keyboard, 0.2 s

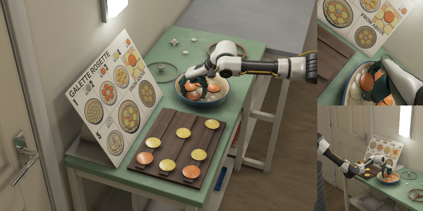R 132 998 1319, 1 100 1, -92 1 38, 56, tips 14 11 125, 24 82 125, 6 82 125, -10 43 56, -22 42 51. Base. Camera 1033, 0 63 78, 100 0 0

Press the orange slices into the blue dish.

> r3 middle 0 1 0
